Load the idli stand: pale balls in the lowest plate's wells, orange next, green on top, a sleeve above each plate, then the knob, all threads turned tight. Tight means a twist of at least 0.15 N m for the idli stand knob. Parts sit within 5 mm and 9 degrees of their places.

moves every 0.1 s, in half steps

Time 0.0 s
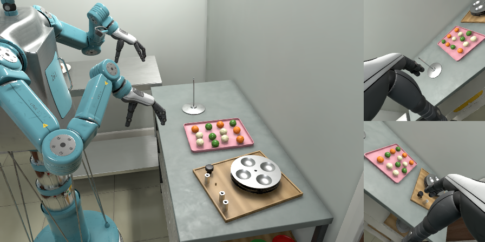C532 R465640472500600500599500515096t515488623i521606624m504606625e423616401 L441622571500600500401500485096t515512623i521394624m504394625e388619617

hold
B504499500
B515498500
B529495500
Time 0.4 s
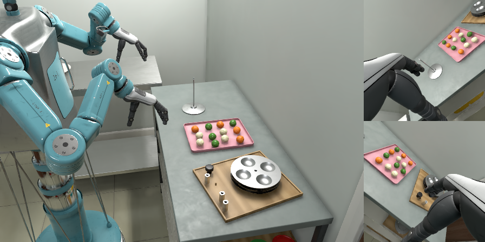C532 R469639472501600500599499515096t515488623i521606624m504606625e426616401 L445622571501600500401501485096t515512623i521394624m504394625e391619617

B542493500
B551492500
B556491500
B557490500
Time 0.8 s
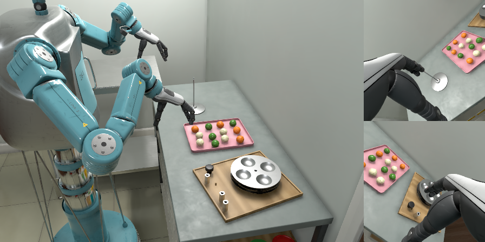C532 R493640472500600500599500515096t515488623i521606624m504606625e447616401 L469622571500600500401500485096t515512623i521394624m504394625e412619617

B555491500
B548492500
B538494500
B525496500
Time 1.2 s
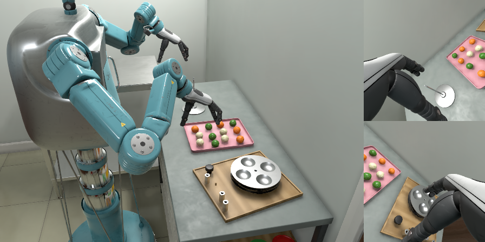C532 R513640471500600500599500515096t515488623i521606624m504606625e469616400 L489622571500600500401500485096t515512623i521394624m504394625e434619616

B511498500
hold
hold
hold
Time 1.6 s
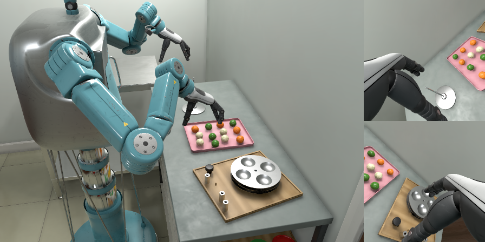C532 R514640471500600500599500515096t515488623i521606624m504606625e472616400 L490622571500600500401500485096t515512623i521394624m504394625e437619616

hold
hold
hold
hold
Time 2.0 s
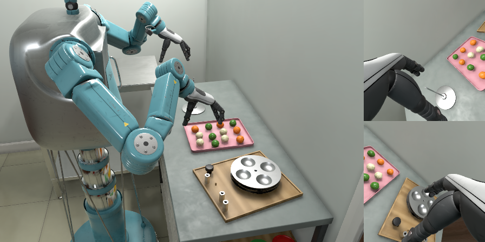C532 R514640471500600500599500515096t515488623i521606624m504606625e472616400 L490622571500600500401500485096t515512623i521394624m504394625e437619616

hold
hold
Li499500500m500504500
Li498500500m500524497
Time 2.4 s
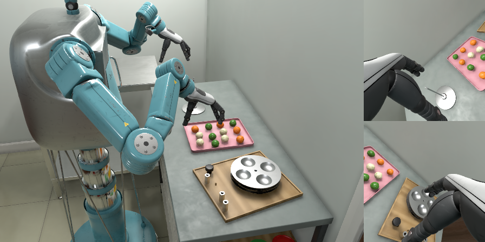C532 R514640471500600500599500515096t515488623i521606624m504606625e472616400 L490622571500600500401500485096t515512623i521394624m504397625e437619616

Li496500500m501550480
Li495500500m502554456
Lm501532457
Lm501511475
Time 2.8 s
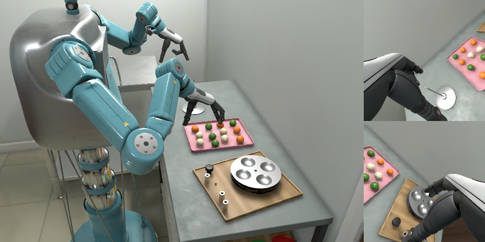C532 R514640471500600500599500515096t515488623i521606624m504606625e472616400 L490622571500600500401500485072t515512623i516396624m506455581e437619616

hold
Lm500501495
hold
Ri499500500m500496500
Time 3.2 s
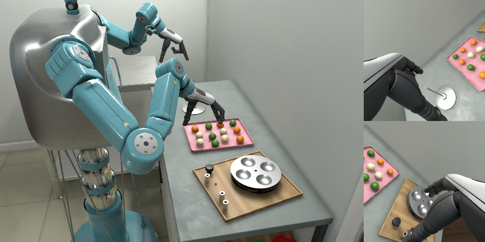C532 R514640471500600500599500515096t515488623i521606624m504606625e472616400 L490622571500600500401500485071t515512623i515396624m506456575e437619616

Ri497500500m500476497
Ri496500500m501450480
Ri495500500m502446456
Rm502467457
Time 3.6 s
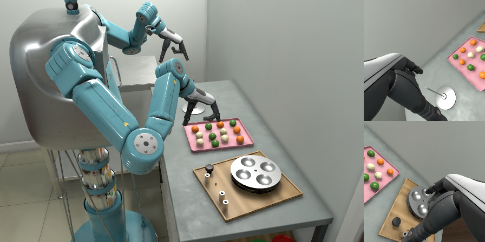C532 R514640471500600500599500515077t515488623i517605624m505555603e472616400 L490622571500600500401500485071t515512623i515396624m506456574e437619616

Rm501489475
hold
Rm500499495
hold
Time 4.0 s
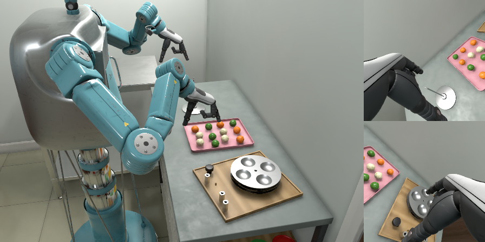C532 R514640471500600500599500515072t515488623i515605624m506544576e472616400 L490622571500600500401500485071t515512623i515396624m506456574e437619616

hold
hold
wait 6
R500496516500498500500t500503501i500492502 L509494511497500500500t500497501i500504501e494484515
R499488534503496500500t500508502i500486502 L517486525t500492501i500509501e485466533
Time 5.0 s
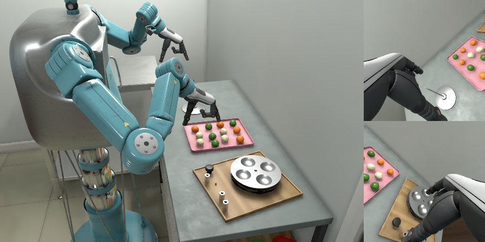C532 R514640472500600500599500516070t515488623i515603624m506543574e473616401 L491622571500600499401500485070t515512623i515398625m506456574e437618618

R499480562504492502500t500511501i500484501 L532476546493500498500t500489501i500512500e475442549
R499472584507488502500t500512501i500489500 L546466563489500499500t500488500e467430555
R499468597507486502500t500510500i500490500 L555460574486500499500t500488500i500503498e472442541
R500466601507486502500t500510500i500496500 L558456577485500497500t500488500i500506499
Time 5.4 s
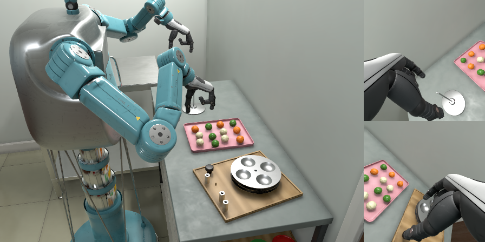C532 R514634488498600504597501523047t515502625i515586626m506543574e481617415 L499615583500600493401499485049t515497624i515411625m506456574e431606627

R499466604507486502500t500510500i500496500 L556458575486500496500t500494500i500505500
R498466605507484502500t500505500i500500499 L551462569489500496500t500495500i500505500
R498464602507484502500t500504500i500491500m500500499 L540472552493500498500t500496500i500505500
R498466602507486502500t500499499i500498500m501500500 L525482534494500499500i500505500
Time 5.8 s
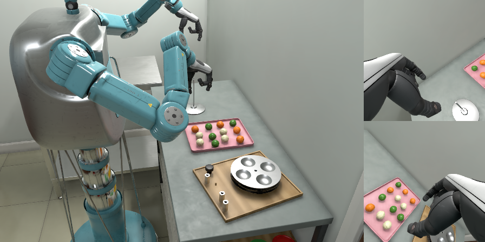C532 R513628508496600508595501532037t515510625i515582625m506543574e488615434 L509608596502599485401500485039t515490624i515416625m506456574e432602628

R498466602508486501500t500502499i500499500m500500501e526464577 L513490516i500503500
R497466603508486501500t500501500i500499500m500500501e531440560 Lt500489499i500511499m501500498
R498466599508486501500t500512499i501487498m500500498e532424552 Lt500499500i500502500m501500500
R499468591507486502500t500502500i500501500m500500499e522430552 Lt500501500i500498500
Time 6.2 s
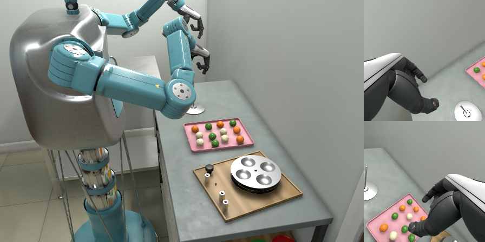C532 R513621529494599512591501542033t515512624i515578625m506543575e494604449 L512606599502598483401499485027t515482624i515425625m506456573e433601628

R500476570507490502500e510458544 Lm500500501
R499484547506494501500m500500501
R499494521i500502500
hold
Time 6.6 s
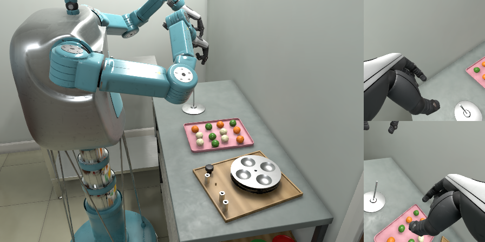C532 R512616543492599515588500548032t515514624i515580625m506543574e495598456 L512606599502599483401500485032t515486624i515421625m507456574e433601628

hold
R500500500
hold
R500502500 L500504500
R502510499e498518504 L500510500e497508503
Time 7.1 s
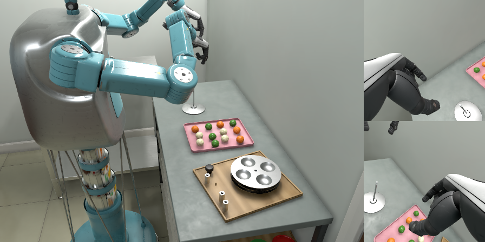C532 R512616543492599515588500548032t515514624i515579625m506543574e495598456 L512606599502599483401500485032t515486624i515421625m506456574e433602628

R502520499e498536507 L500520500e500520503
R501532502e499548508 L502532499e501532502
R501540502501500502500e499556508 L503540500e501540502
R500548500e499562506 L501548502e498544504
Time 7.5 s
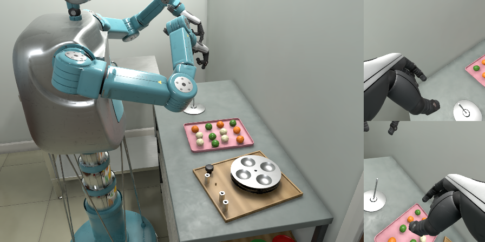C532 R513623543492598516588500548032t515514624i515579625m506543574e494607457 L512613598502599483401500485032t515486624i515421625m506456574e433607629

R500554500e499564506 L500554500e497548505
R500548500e502558506 L500550500e498546504
R500542500e504554507 L501542502e501542504
R500542500e504552507 L500540500e504542505
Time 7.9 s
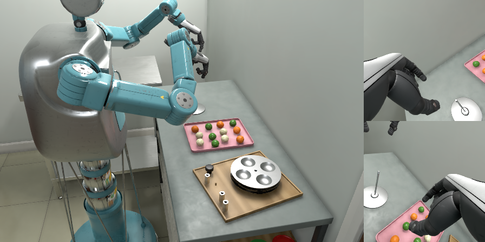C532 R513632543491598516588500548032t515514624i515579625m506543574e495620458 L512622599502599483401500485032t515486624i515421625m506456574e433617630

R500544500e504552507 L500542500e503542503
R500542500e505550506 L500542500e501540504
R500538500e506548508 L500540500e504540505
R500542500498500501500e506552508 L500542500e504542505
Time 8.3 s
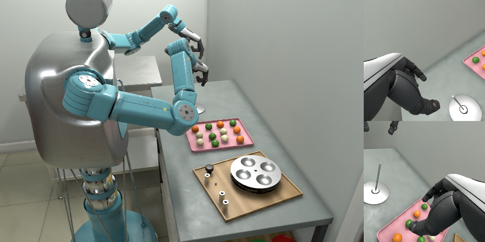C532 R513641543491598516588500548032t515514624i515579625m506543574e496631460 L512631599502599483401500485032t515486624i515421625m506456574e433626630

R503544500e506554508 L500544500e502542506
R500546500e506556508 L500546500e502542506
R500542500e506554508 L500542500e504542505
R500542500e506554508 L500542500e504542505
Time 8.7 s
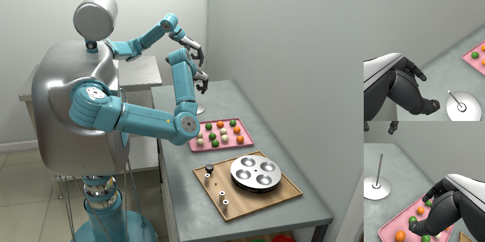C532 R513650543491598515588501548032t515514624i515579625m506543574e497642461 L512640599502599483401500485032t515486624i515421625m506456574e433635632

R500542500e506554508 L500542500e502540506
R500542500e506554508 L500544500e502540506
R500542500e506552508 L500542500e502538506
R500542500e506552508 L500542500e502538506
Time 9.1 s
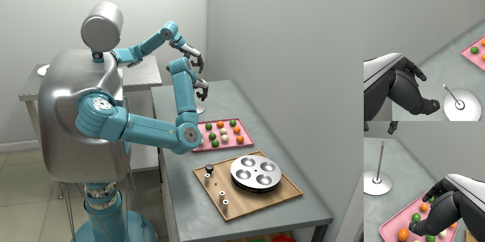C532 R513660543491598515588501548032t515514624i515579625m506543574e498654463 L512650599502599483401500485032t515486624i515421625m506456574e434643633

R498540501e508554509 L500540500e502538506
R500540500e506554511 L500540500e502538509
R500540500e506554511 L500540500e502536509
R500538500e506554513 L500536500e502534509
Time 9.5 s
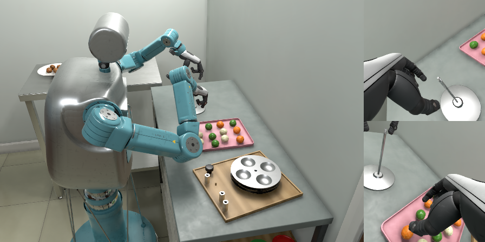C532 R513669543491598515588501548032t515514624i515579625m506543574e500665465 L512659599502599483401500485032t515486624i515421625m506456574e434651635

R498530501e507550518 L497530500e505532509
R498520501500500497500e505540516 L497520500e504522507
Re499524511
R499502498
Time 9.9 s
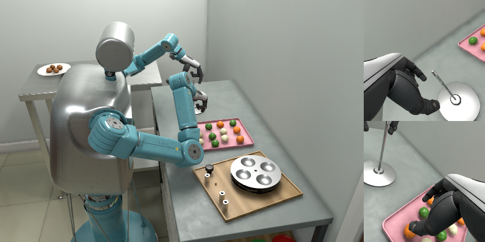C532 R513673543492598515588500548032t515514624i515579625m506543574e501673468 L512663599502599483401500485032t515486624i515421625m506456574e435656636

hold
L500504500500500500500
hold
hold
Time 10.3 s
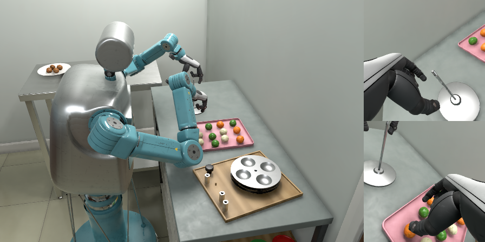C532 R513673543492598515588500548032t515514624i515579625m506543574e500673468 L511663599502599483401500485032t515486624i515421625m506456574e434656636

R507500487t500504500i500497500e510494481 L506492485t500496500i500503500
R516502469t500506500i500495500e523486458 L513480469t500494500i500505500
R532502441500502500500i500495500e533476424 L523462443502498499500
R545504419500504500500t500504500i500496500e536468396 L529450422502496499500t500496500i500504500e598474472
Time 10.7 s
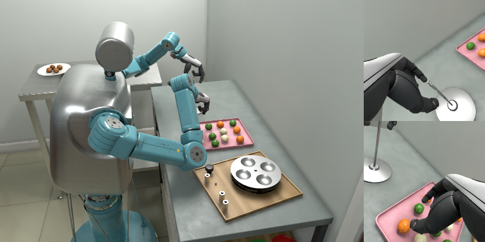C532 R516674537492599515588500547025t515519624i515575625m506543574e504671460 L514659592503599483401500484025t515481624i515425625m506456574e444656633

R552502406499504498500t500506499i500493499m500500499e531460379 L534444405502496499500t500493499i500506499m500500499e601448469
R551502401497504500500t500501500i500499500m499500500e513474386 L536450401501496502500t500499500i500501500m500501500e596434463
R551502401498504501500t500505499i500495499m500500499e496492397 L537464397500496500500t500496499i500505499e588434456
R551504401500504500500t501512498i502488498m500500497 L538482394502496499500t501489498i501512498m500500497e579436451
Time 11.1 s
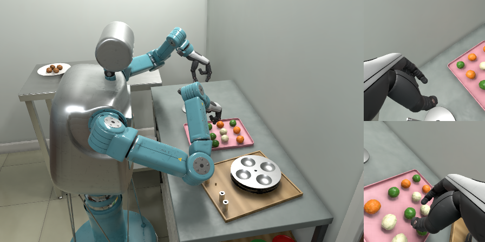C532 R527674517493599515590500545019t515523624i515571625m506543574e508665436 L521649572503599484402500481019t515477624i515429625m507457574e464644626

R553504403499504498500t500499501i500501501m500500501 L538500392502496499500t500502501i500499501m499500500e572446446
R553502403i499506501 L538516392500496500500m500500501e566458441
R553502403497504500500t499493501 L539528393500496500500t499507501m500500502e562470434
R553504400 L539536396502496499500e560488425
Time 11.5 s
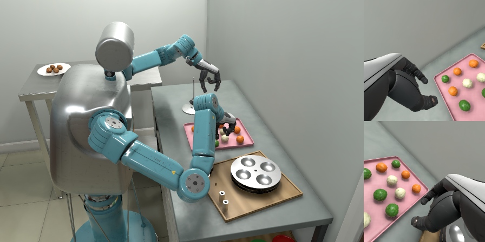C532 R538674496494599514591499542020t515523625i515572625m506543574e503665418 L530651549503599486402500478020t515478625i516429626m506457574e479634613

R553504400499504498500 L537538397500496497500e558502416
R551504401499506498500 L537540397499496498500e553510410
R553504403e468498451 L539538396500496500500e548510407
R553502403499504498500 L538538394502496499500e540504403
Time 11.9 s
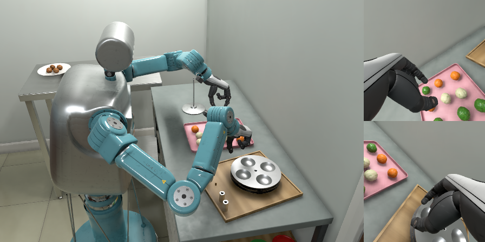C532 R549675475495599513592499539021t515522624i515572625m506543575e496664405 L538659528504599487403501475021t515478624i516428626m506457574e490635594

R553504403499504498500 L538540394e531488405
R551502401499504498500 L537538397500496497500e524488403
R551502401499504498500 L537536397e519498397
R553504403499504498500 L536540396500496500500e511496393
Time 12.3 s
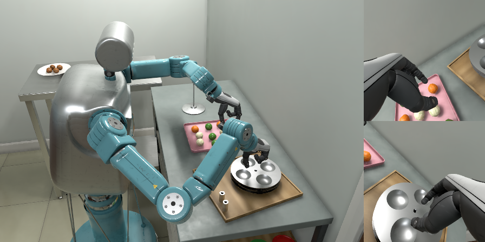C532 R560675455496599513593499537021t515522624i515572625m506543575e490661397 L546667506505599488404502472021t515478624i516428626m506457574e496634573

R552504406499504498500 L537540397e503478389
R546502411499504498500 L535534404502496499500e493476390
R534502431499504498500 L527524426e488492412
R523502455 L519516451
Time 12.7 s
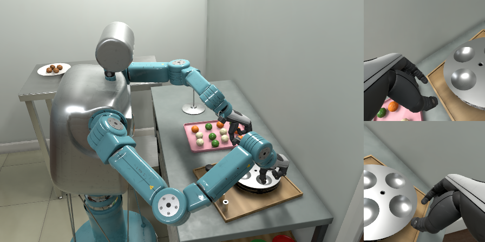C532 R569676438497599513594498535021t515522624i515572625m506543575e489658394 L552674488505599490405502470021t515478624i516428626m506457574e495630551

R512500480 L511510478
L503504495
L500500500499500498500
hold
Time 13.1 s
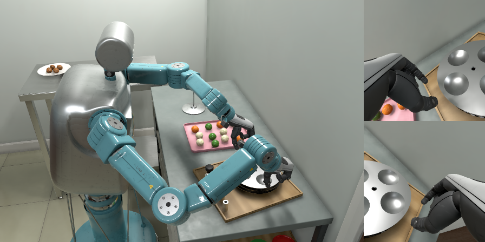C532 R571676434498599512594498534021t515522624i515572625m506543575e489658394 L554676483505599489405502470021t515478624i516428626m506457574e494631547

hold
hold
R498512501 L500514500
R497526503498502501500 L502528499
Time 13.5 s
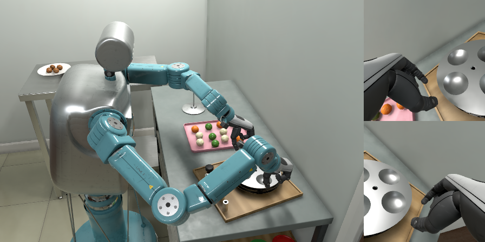C532 R571678434497599512594498534021t515522624i515572625m506543575e489658394 L554678483506599489405502470021t515478624i516428626m506457574e494632547

R497542505 L502544496
R496548508 L501548492
R494536512 L503536487
R494518515 L504518486
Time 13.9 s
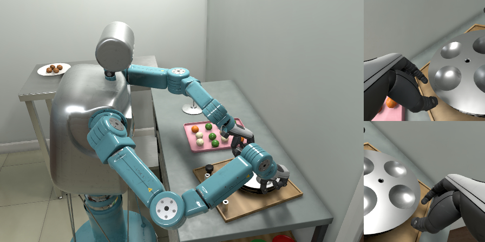C532 R570686436497599512594499534021t515522624i515572625m506543575e487662393 L555686482506599489405502470021t515478624i516428626m506457574e494637545

R494506515 L504506486
R496502514 L504502486
hold
R498496504 L501498494
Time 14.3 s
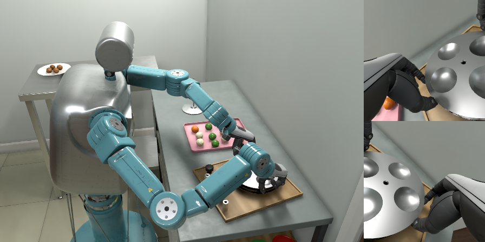C532 R569686438497599511594499533022t514521624i515573625m506543575e487662394 L555686480506599489405502470021t514478624i515428626m506457574e493637542

R498484504 L500484497
R498468507t502500500 L498468501t501500500
R492454522 L493454516t502500500i500500499e507470528
R483448542502502499500t503500500i501499500 L486450537500502500500
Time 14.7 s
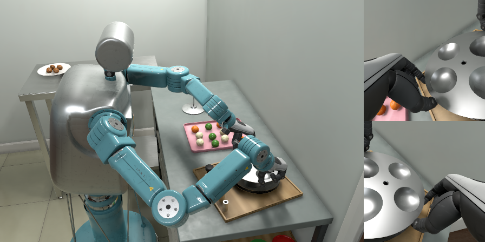C532 R568679440497599512594499533022t514521624i515573625m506543575e488661394 L554679482506599489405503470021t514478624i515428625m506457574e494634544

R472452570 L478452565498504501500
R464456589501504502500t503500501 L471456585498506501500
R460458600501504502500t503500501 L467458596500506500500e507476616
R458458601500506500500 L467458596500506500500t502499500e497474611
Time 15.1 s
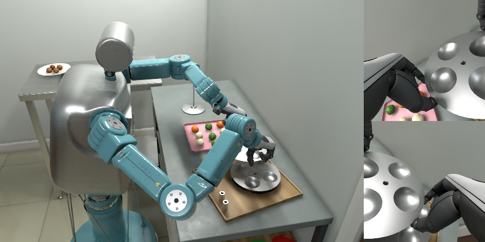C532 R561671458498599512595498530022t514520625i515572625m506543575e493660399 L549671500506599489404503473022t514479624i515427625m506457574e496629565

R457460599500506500500t503501500 L466458595501506502500t501499500m500500499e488480608
R457458599i500499501 L467458596500506503500e481482600
R458458601500504500500t504501500 L467460596498506501500e472480602
R460460600500506500500 L467460596500508500500e466484600
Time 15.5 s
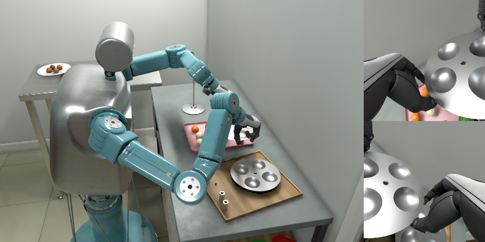C532 R553664475498599512596498527022t515521625i515573626m506543575e502658410 L543664518505599488403502476021t513478624i515427625m506457573e493625587

R460460600501506502500t504501500e543468568 L466458595e461488594
R457458599501504502500i501499499e541444560 L465460596501506502500e454488589
R457458599500504500500t504502499e537424555 L466458595501506502500
R458460601502506499500e531414557 L466458595500508500500
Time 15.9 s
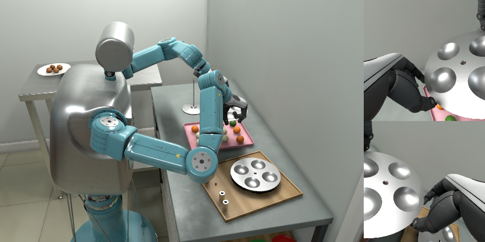C532 R544655497499599512597499522022t515521624i515572625m506543575e510648423 L535655540505599488402502480021t513478624i514427625m506457573e483623606

R458462601e525410562 L466462597
R457464602501504502500e518410570 L466466597500506500500
R457470602501504502500e512422581 L466472597501506502500
R458478604500504500500e505434589 L464478599501506502500
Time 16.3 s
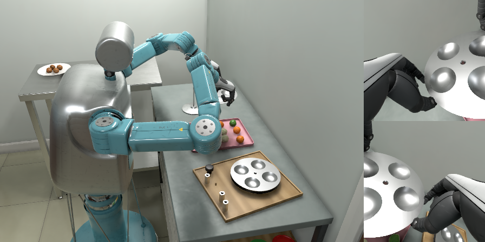C532 R536648518499599512598499519021t515521624i515572625m506543575e514630437 L528648561504599488401502484021t513478624i514427625m506457573e469623622

R458488607502504499500e497432588 L463486600500506500500
R458494607502504499500t503501500e487426588 L461494601
R458496607e479436592 L461498601500504500500
R457500605501502502500i499500500e476460600 L461500601
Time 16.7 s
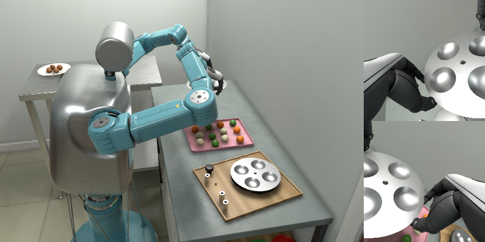C532 R527647539500599512599498517022t515521624i515572625m506543575e512617455 L521647582504599488401502487021t513478624i514427625m506457573e450626634

R458502607501504502500t503502501e468468601 L463502600500504500500
R458502607e457458599 L463504600500504500500
R458500604502502499500 L462502598500504500500
R462500598502502499500t503502500e438456592 L463502594500504500500
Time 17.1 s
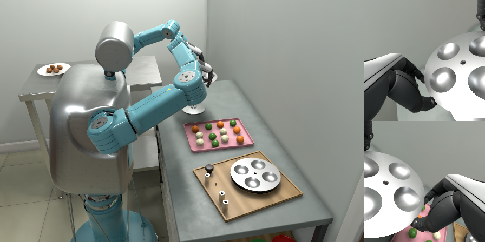C532 R519648560499599511599499515021t515521625i515572625m506543575e504610475 L513648603504599488401502489021t513478624i514427625m506457573e431630639

R471500578502502499500i501500500e446466573 L473502574
R480498552 L481500546
R489498524503502500500 L490498519501502502500
R498500510t503501499
